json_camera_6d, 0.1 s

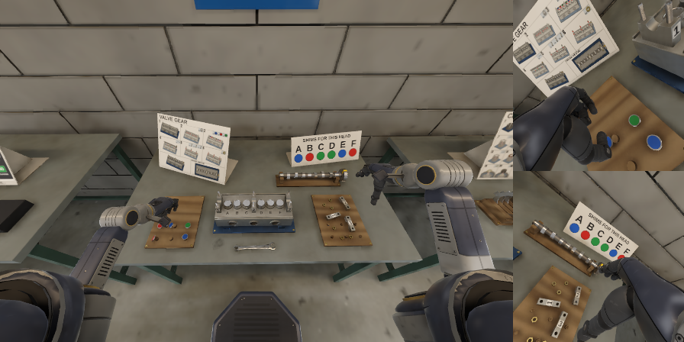R 390 58 607, 0 66 76, 0 -76 66, 96, tips 15 -12 123, 21 106 124, 4 106 125, -13 107 122, -28 104 102. L -346 186 704, -1 66 75, -17 74 -65, 20, tips 17 -23 107, 17 -71 108, 6 -43 74, -10 -40 66, -22 -39 60. Base. Head 0 49. Camera 742, 0 -66 -75
{"right": {"position": [0.390, 0.058, 0.607], "rotation": [-1.000, 0.000, 0.000, 0.000, -0.756, 0.655], "gripper": 0.096, "thumb": [0.015, -0.012, 0.123], "index": [0.021, 0.106, 0.124], "middle": [0.004, 0.106, 0.125], "ring": [-0.013, 0.107, 0.122], "little": [-0.028, 0.104, 0.102]}, "left": {"position": [-0.346, 0.186, 0.704], "rotation": [0.986, 0.135, -0.102, -0.168, 0.741, -0.650], "gripper": 0.020, "thumb": [0.017, -0.023, 0.107], "index": [0.017, -0.071, 0.108], "middle": [0.006, -0.043, 0.074], "ring": [-0.010, -0.040, 0.066], "little": [-0.022, -0.039, 0.060]}, "base": [0.000, 0.000, 0.000], "head": [0.001, 0.851]}

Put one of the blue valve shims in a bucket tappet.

{"right": {"position": [0.390, 0.058, 0.607], "rotation": [-1.000, 0.000, 0.000, 0.000, -0.756, 0.655], "gripper": 0.096, "thumb": [0.015, -0.012, 0.123], "index": [0.021, 0.106, 0.124], "middle": [0.004, 0.106, 0.125], "ring": [-0.013, 0.107, 0.122], "little": [-0.028, 0.104, 0.102]}, "left": {"position": [-0.376, 0.205, 0.721], "rotation": [0.984, 0.145, -0.104, -0.178, 0.739, -0.650], "gripper": 0.020, "thumb": [0.017, -0.023, 0.106], "index": [0.017, -0.071, 0.108], "middle": [0.006, -0.043, 0.074], "ring": [-0.010, -0.040, 0.066], "little": [-0.022, -0.039, 0.059]}, "base": [0.000, 0.000, 0.000], "head": [0.001, 0.851]}
